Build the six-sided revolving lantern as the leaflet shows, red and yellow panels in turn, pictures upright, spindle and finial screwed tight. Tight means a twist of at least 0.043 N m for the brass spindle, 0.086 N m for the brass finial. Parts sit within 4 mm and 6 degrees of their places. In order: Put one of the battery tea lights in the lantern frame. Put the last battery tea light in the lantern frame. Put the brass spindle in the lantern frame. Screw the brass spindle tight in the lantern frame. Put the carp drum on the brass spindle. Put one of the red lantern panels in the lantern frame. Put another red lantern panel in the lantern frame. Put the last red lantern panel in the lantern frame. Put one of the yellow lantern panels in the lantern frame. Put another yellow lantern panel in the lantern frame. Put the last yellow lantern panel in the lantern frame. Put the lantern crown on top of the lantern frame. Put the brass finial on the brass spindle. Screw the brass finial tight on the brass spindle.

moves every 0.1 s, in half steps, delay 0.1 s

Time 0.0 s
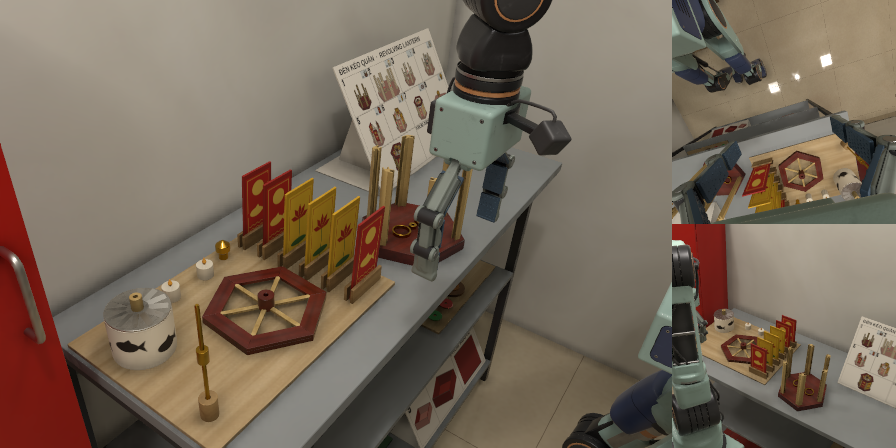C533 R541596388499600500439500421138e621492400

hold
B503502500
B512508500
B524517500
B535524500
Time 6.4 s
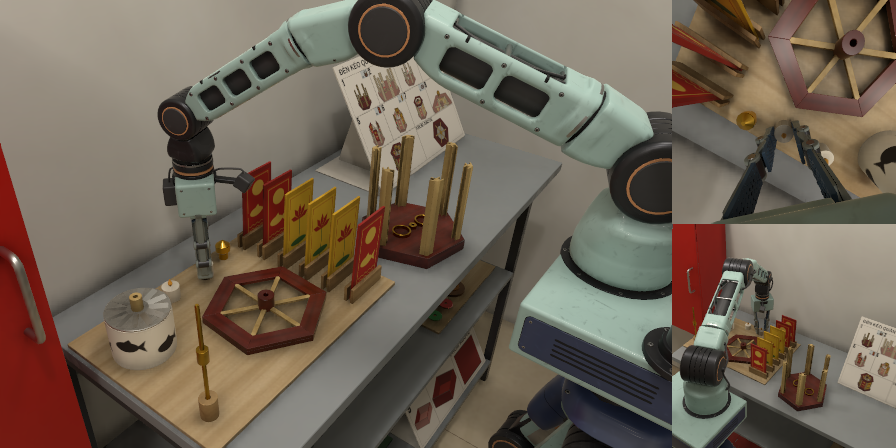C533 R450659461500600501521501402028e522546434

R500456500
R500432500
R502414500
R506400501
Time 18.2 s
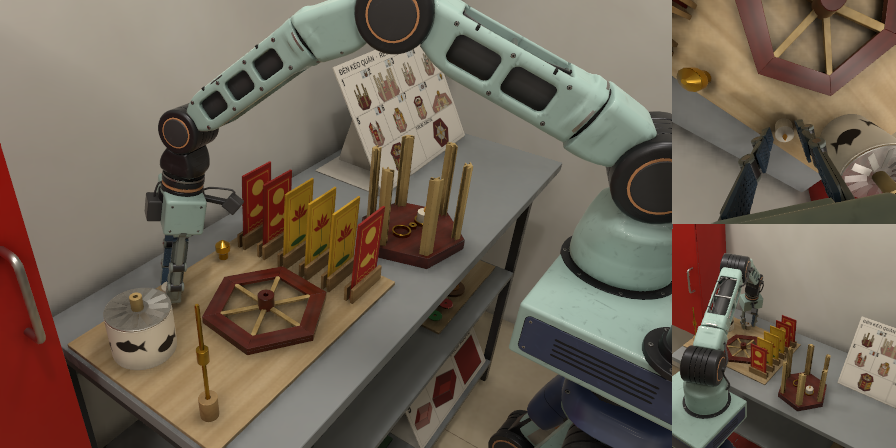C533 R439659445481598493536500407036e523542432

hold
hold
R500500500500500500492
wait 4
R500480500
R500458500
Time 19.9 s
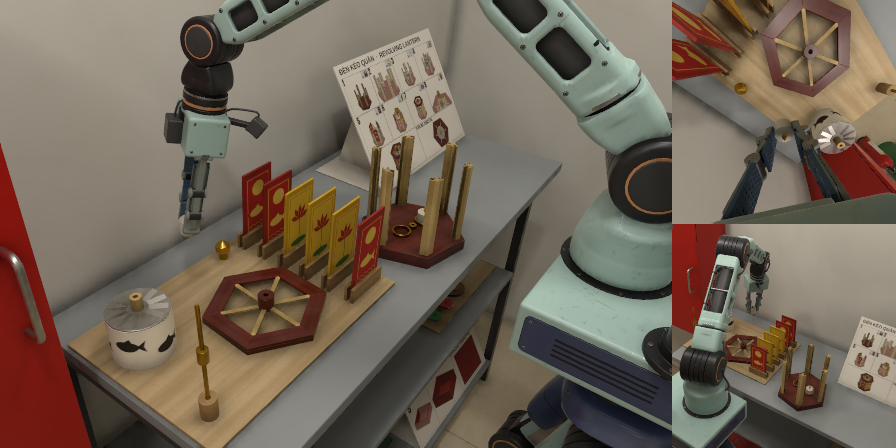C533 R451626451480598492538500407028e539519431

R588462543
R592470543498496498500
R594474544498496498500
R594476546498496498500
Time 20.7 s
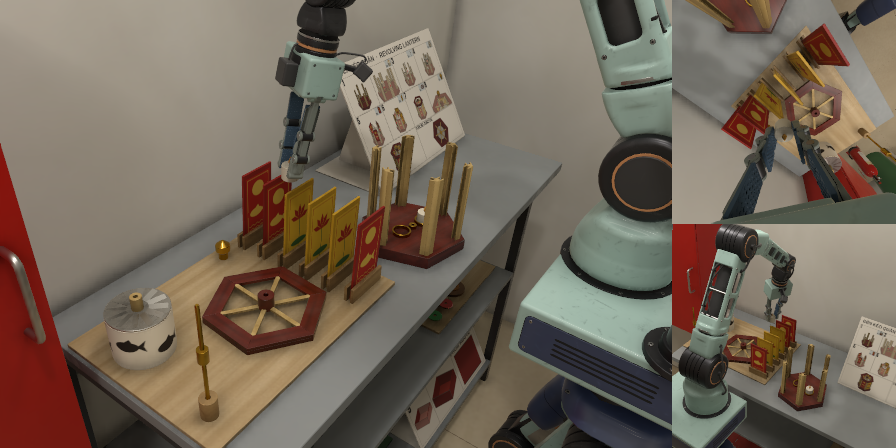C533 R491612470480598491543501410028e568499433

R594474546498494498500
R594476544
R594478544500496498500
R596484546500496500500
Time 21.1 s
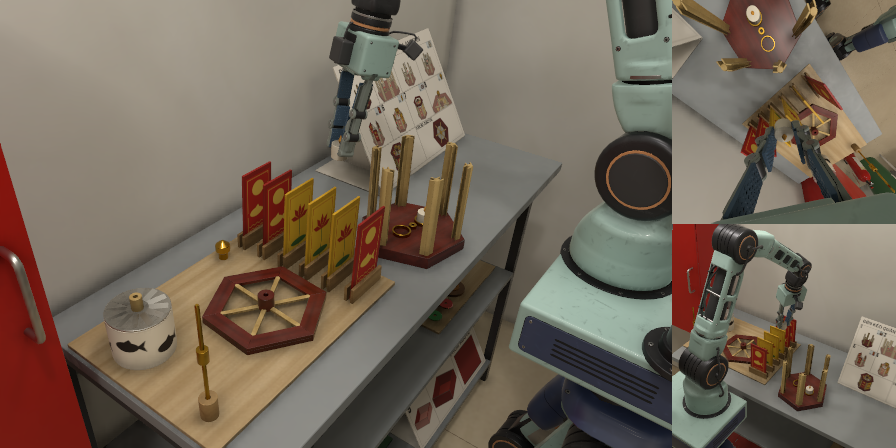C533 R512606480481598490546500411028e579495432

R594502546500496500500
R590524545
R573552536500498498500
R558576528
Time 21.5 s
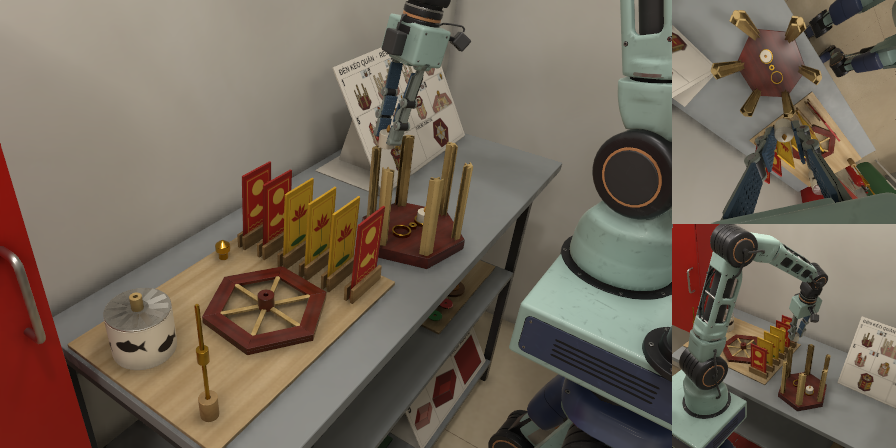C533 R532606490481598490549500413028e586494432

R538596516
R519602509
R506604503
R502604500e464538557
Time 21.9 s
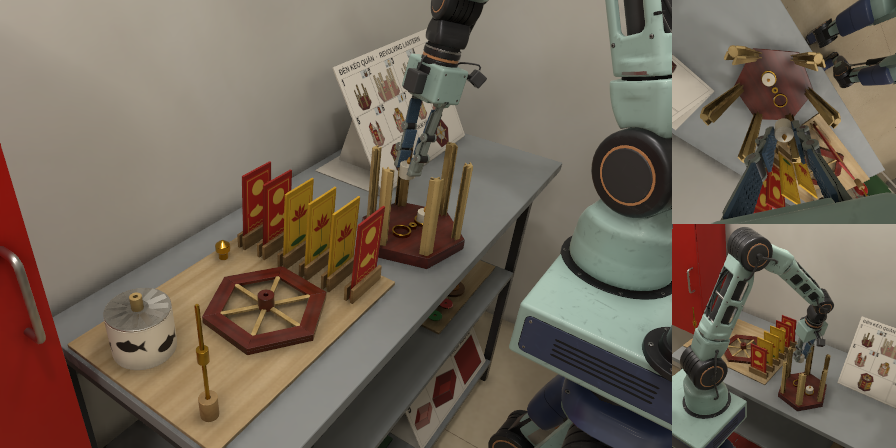C533 R541626494482598489549500413028e583498443

R502592500
R502578500
R500554500
R500534500
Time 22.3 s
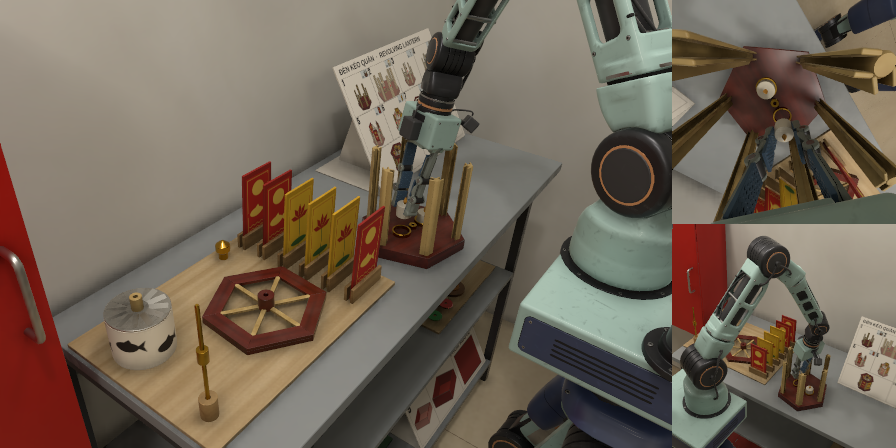C533 R541647494482598489549500413028e577507455

R500516498
hold
hold
hold
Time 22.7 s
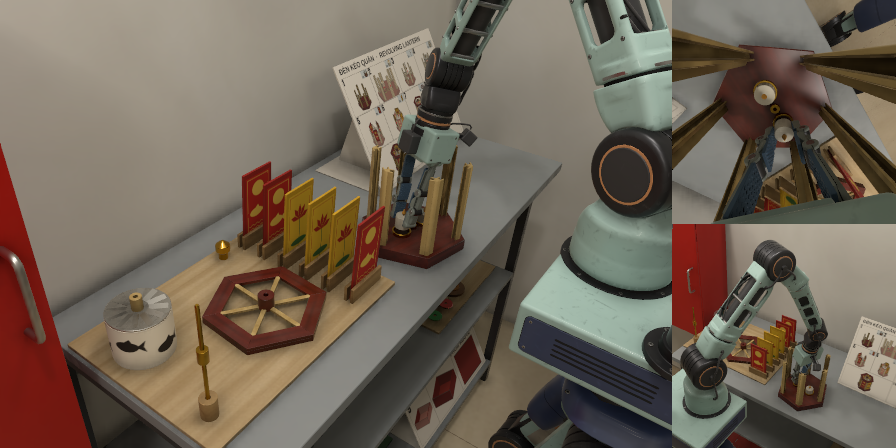C533 R541651494482598490549500413028e576509458

hold
R498504500
R498510500500500498500
R500512500
R500510500
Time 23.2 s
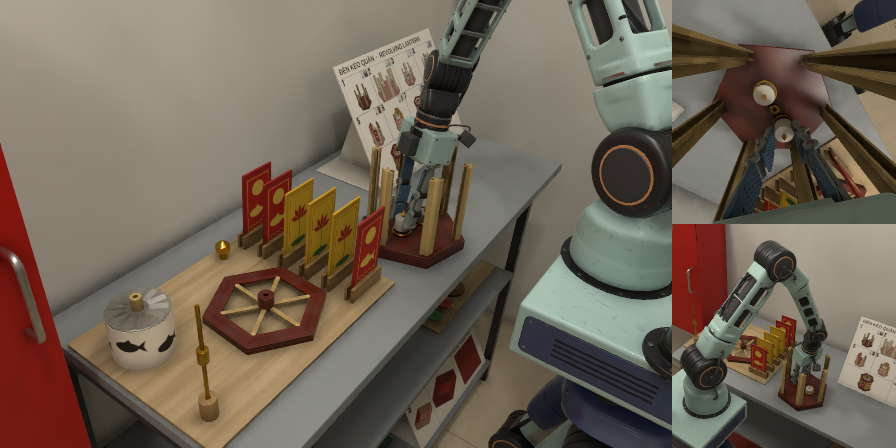C533 R541653494482598490549500413028e575509459

R500508500
R500510500
R500510500
R500510500
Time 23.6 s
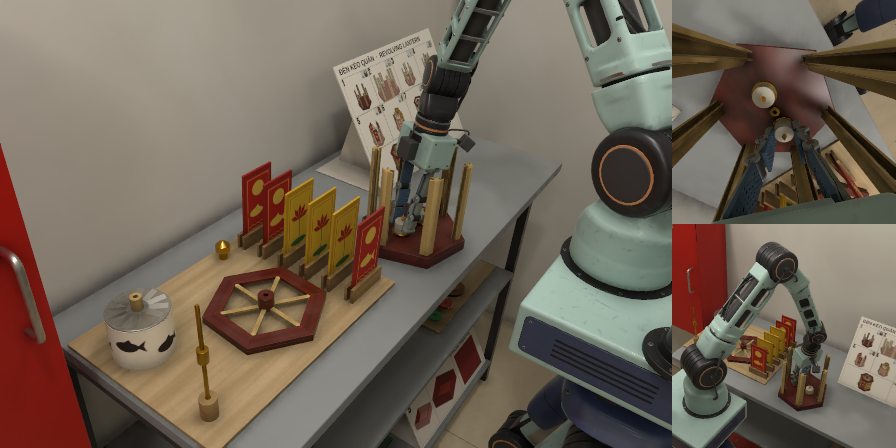C533 R541655494482598490549500413028e575511460

R500510500
R500500500
hold
hold
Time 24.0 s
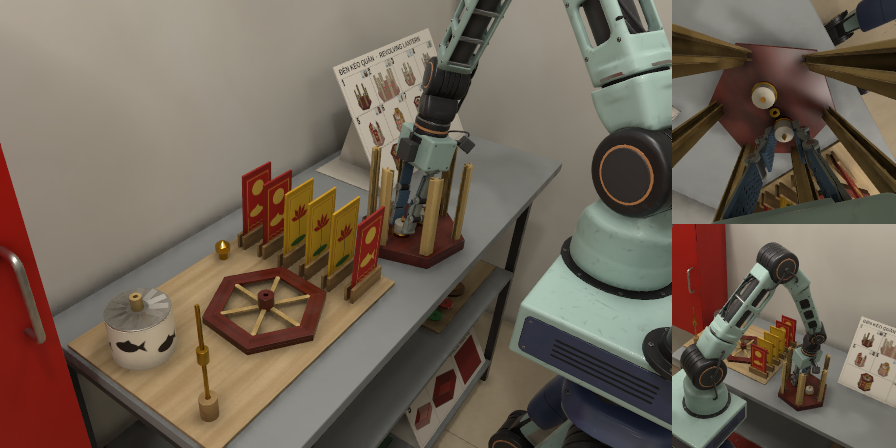C533 R541655494482598490549500413028e574511461

hold
hold
hold
R500500500500500500514
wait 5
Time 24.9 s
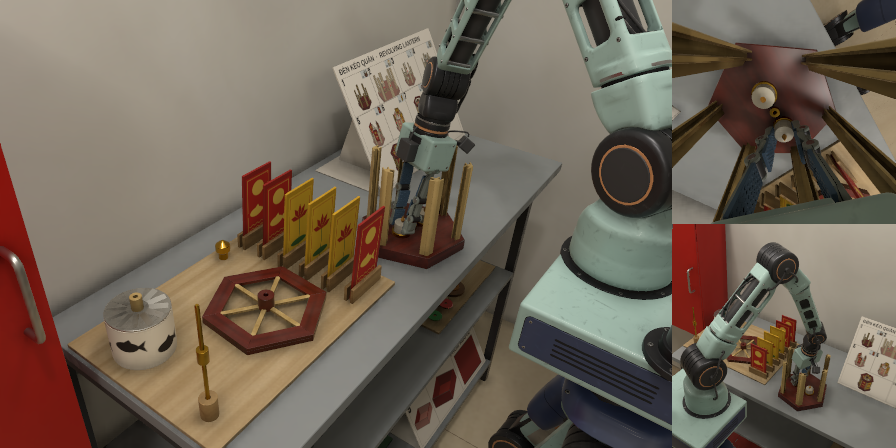C533 R541655494482598490549500413029e574511461

hold
hold
hold
hold
R500480500
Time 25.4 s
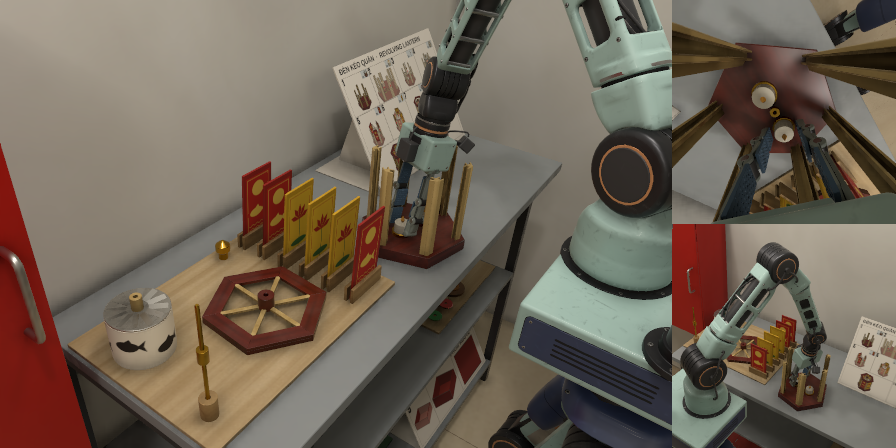C533 R541655494482598490549500413043e574511461

R500456500500500500489
R500430500
R498410498
R496398497
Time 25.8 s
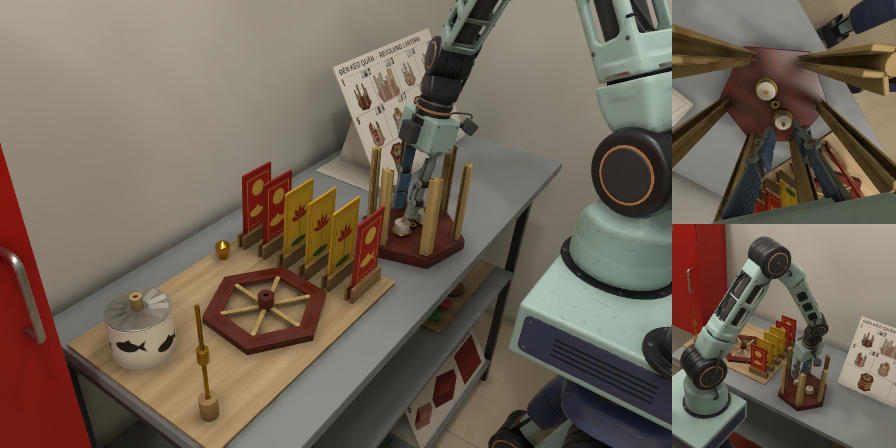C533 R541644494482598490549500413032e577506455

R495394495500498500500
R486392484500496500500
R479398468500494500500
R467412452500490498500
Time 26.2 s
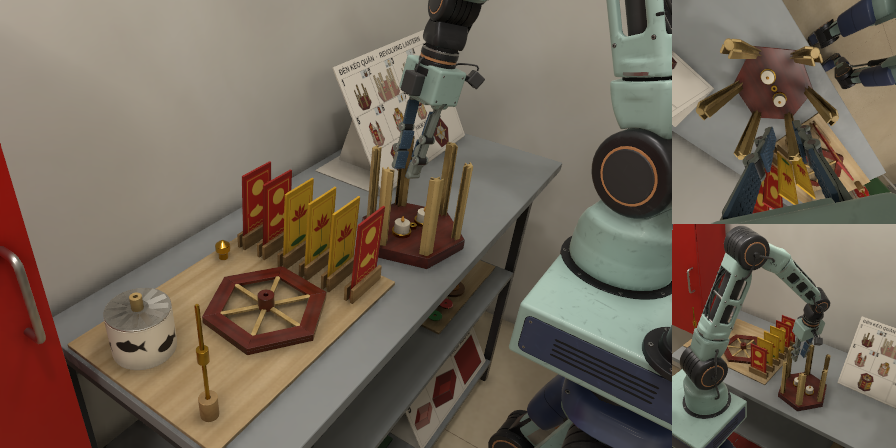C533 R539620491482598491551501414032e583497440

R455428438502486498500
R445450424504484499500
R441468414505482497500
R437486411503480496500
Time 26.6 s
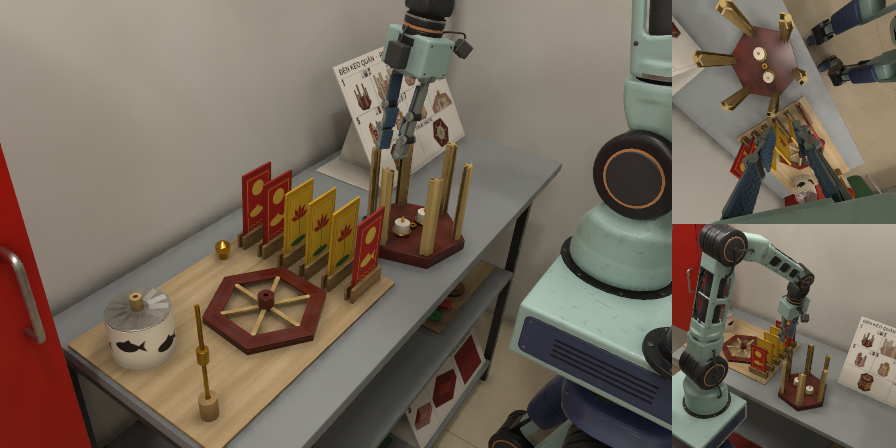C533 R529606477485599493559503420032e588492425

R436496409503478496500
R437500411505478497500
R438498409504476499500
R437498411504476499500
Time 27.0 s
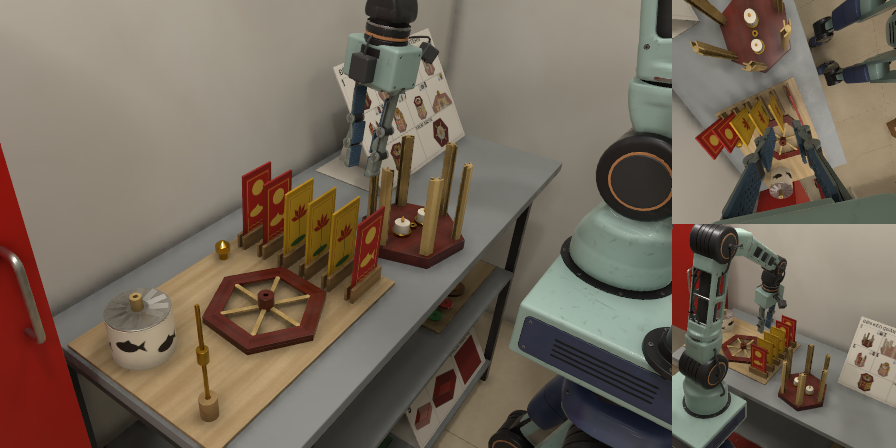C533 R515605457489599494572504431032e588491420

R437500411505476497500
R436500409505474497500
R435500411505474497500
R438500409503476496500
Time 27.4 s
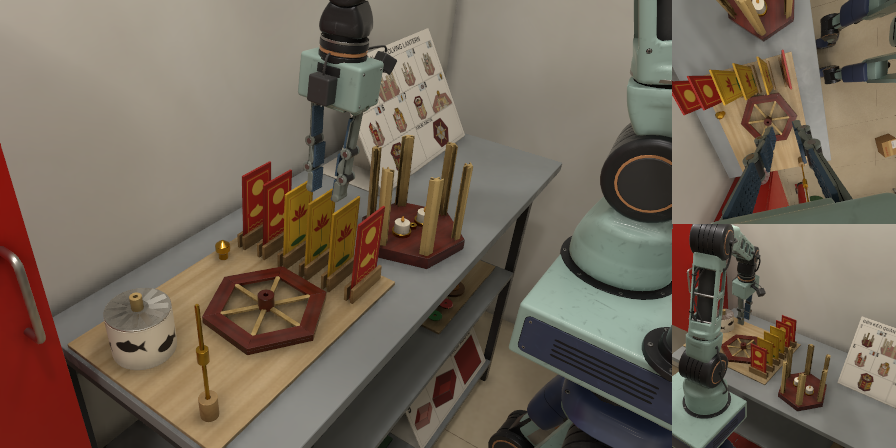C533 R499605434493600497585504448032e580493419

R439500411503476496500
R436500409503476496500
R436500409503478496500
R437500411502478498500
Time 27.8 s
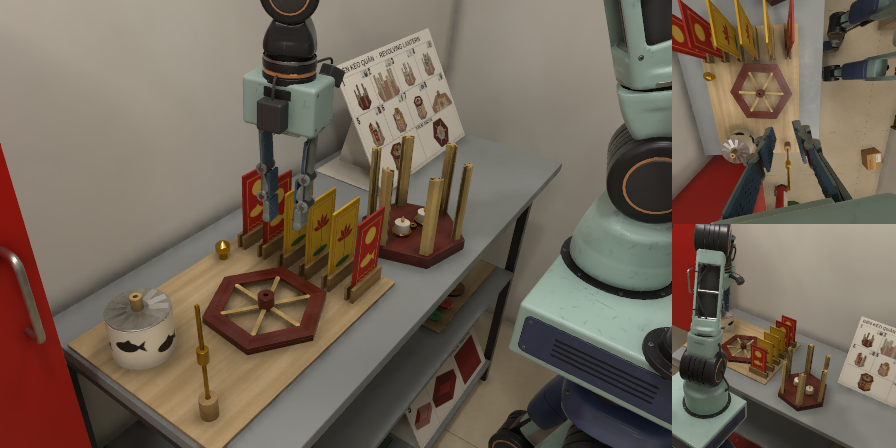C533 R486604414497600498593502464032e567497418

R438500409502480498500
R437502411502482498500
R437504411500484498500e434536469
R446506422500488498500
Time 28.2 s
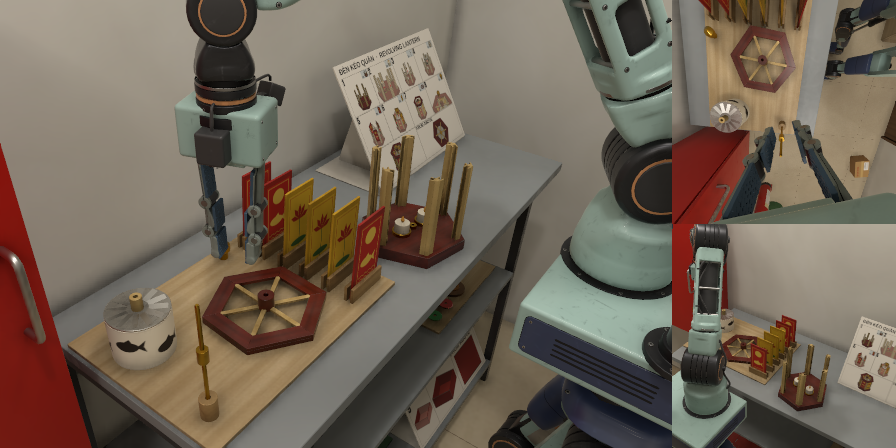C533 R474605396499600500597501476032e556502415

R454508434500490500500
R472518461500494502500
R488522486
R498514498
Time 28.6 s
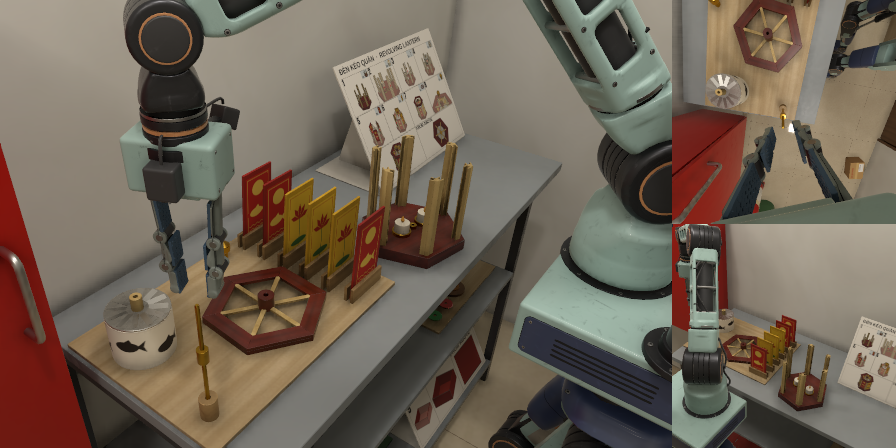C533 R465608385500600500598500482032e545509409

R500504500500500500500
hold
hold
R500516502
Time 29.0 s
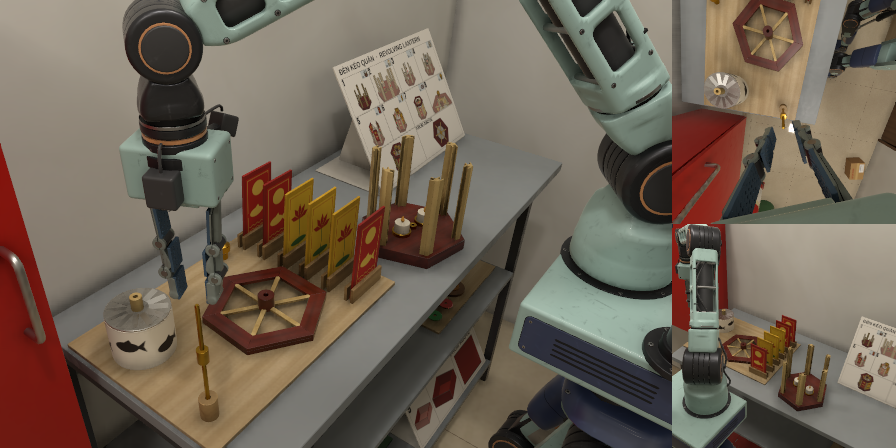C533 R465609384500600500598500482032e544510409

R500532502
R498552500
R498566500
R498574500
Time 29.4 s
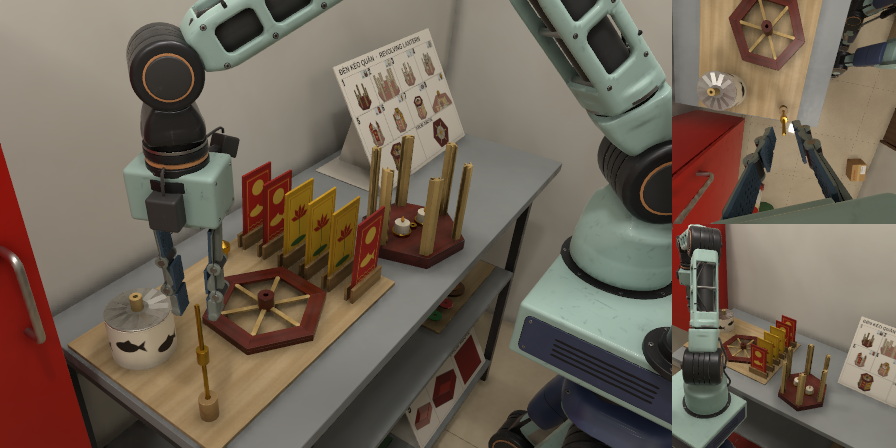C533 R465617385500600500598500482032e542512409

R500574500500500502500
R500564500
R500554500
R500540500
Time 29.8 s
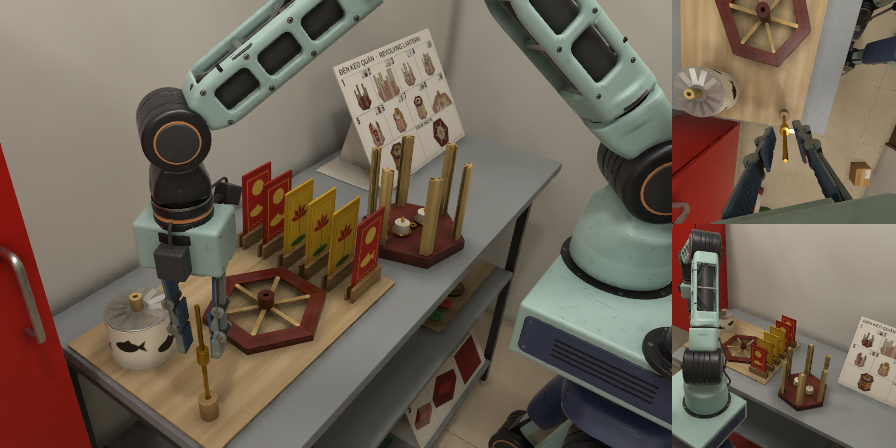C533 R465633385500600500598500482032e537517409

R500526500
R500512500
hold
hold
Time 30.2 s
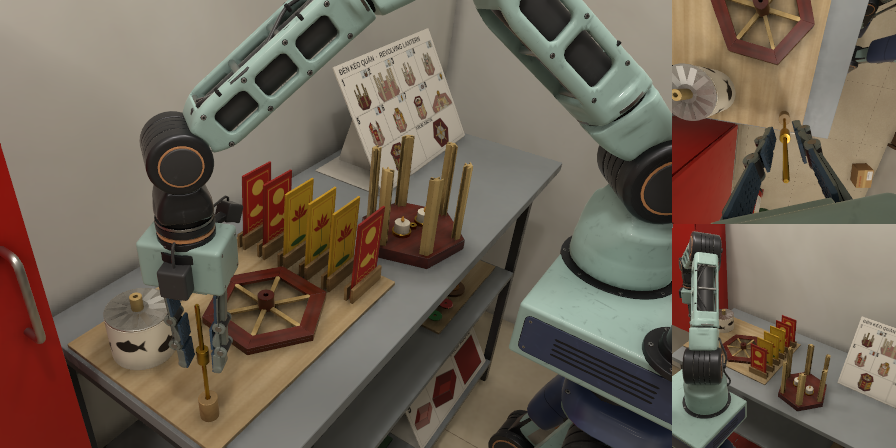C533 R465638384500600500598500482032e534519409

R500500500500500500477
hold
hold
hold
hold
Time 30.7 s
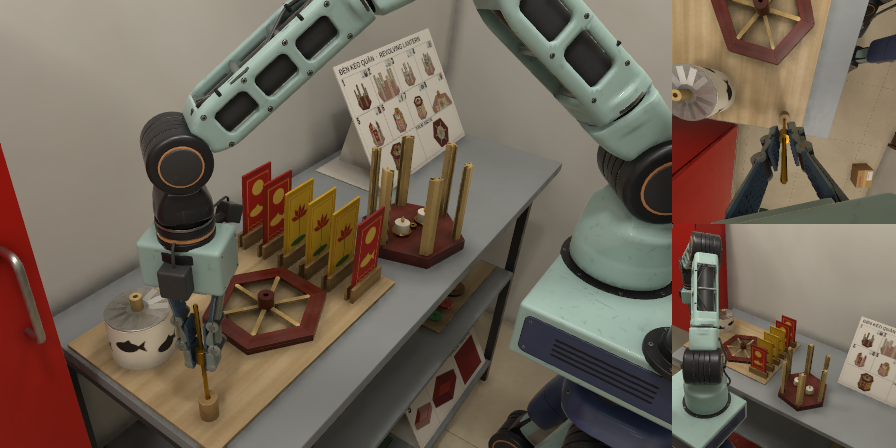C533 R465638385500600500598500482015e534519409

hold
R500500500500500500494
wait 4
R500480500
R502458500
R505432505
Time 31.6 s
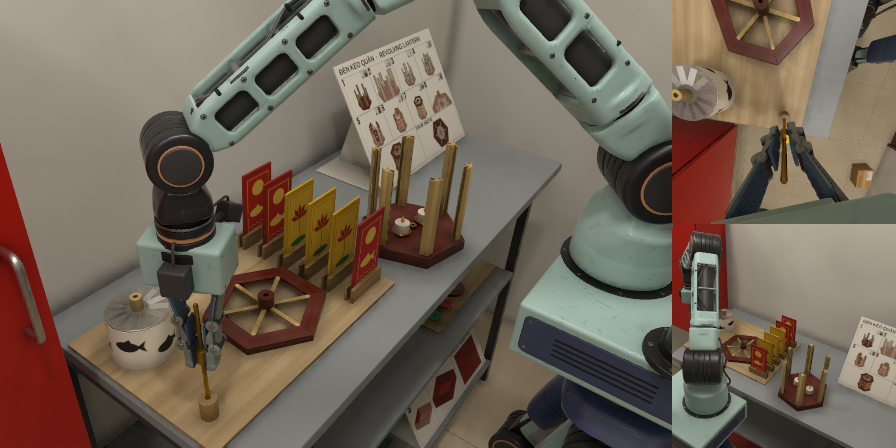C533 R465636384500600500598500482015e535519409

R510418514500498500500
R527418537500494498500
R543432558500492498500
R551448573498488500500
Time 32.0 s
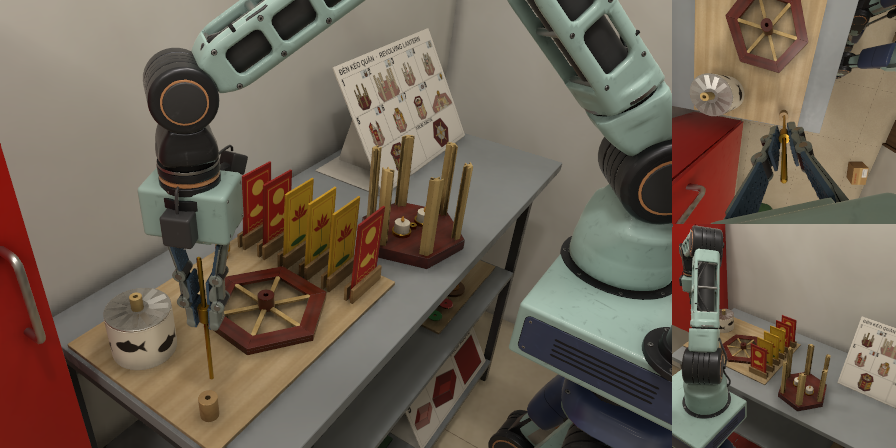C533 R468620388499600500599501484015e543511411

R558458580498486500500
R561466585500486498500
R559472585500484498500
R561474585500482498500
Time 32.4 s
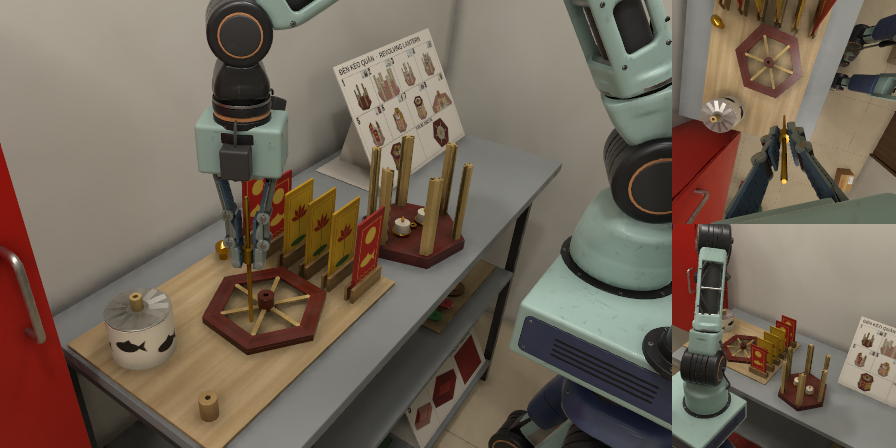C533 R480610406499600500600501494015e559501418

R561474585500480498500
R560474583500480498500
R561476585500480498500
R561476585500480498500
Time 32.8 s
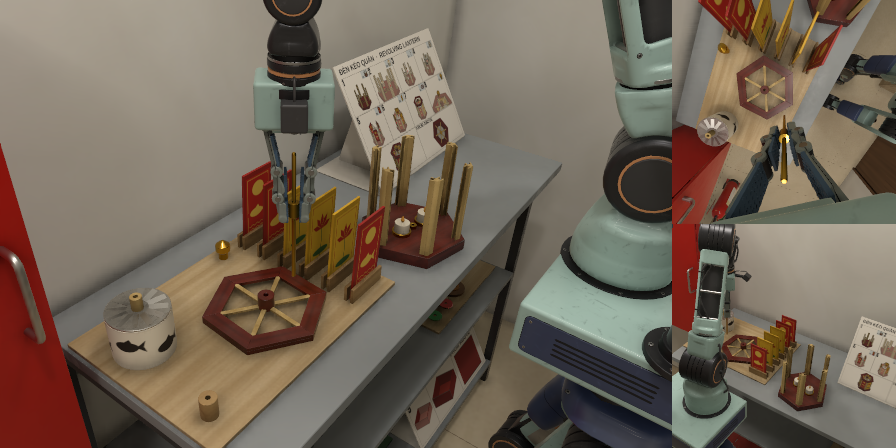C533 R493604424499600499600501508015e572495421

R561474585502478500500
R561474585502478500500
R561474585500478498500
R561474587500478498500
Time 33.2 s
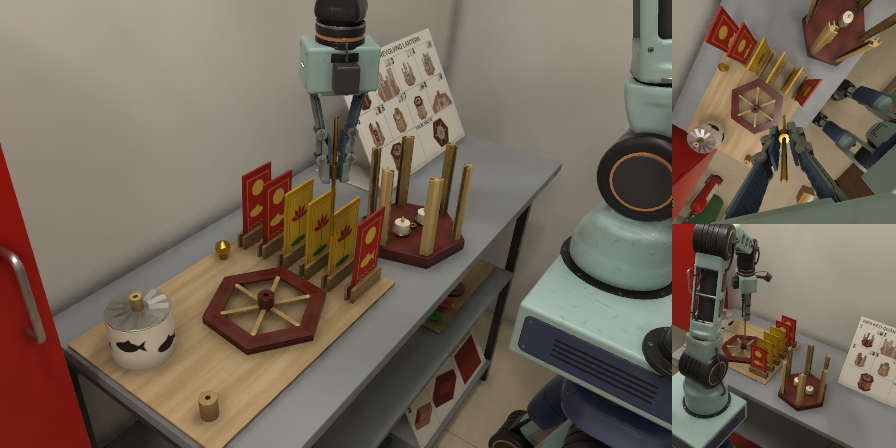C533 R507599443499600500597501524015e584492420

R559476586500480500500
R561474585500480500500
R561474585502480498500
R561476585502482498500
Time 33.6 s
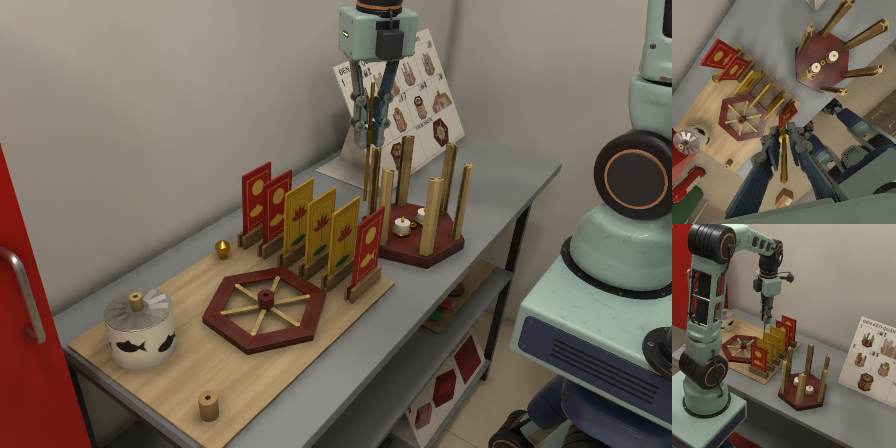C533 R520594462499600499592501539015e590491419

R558478580500484500500
R548486566500486500500
R533496548502490500500
R524500538502494498500
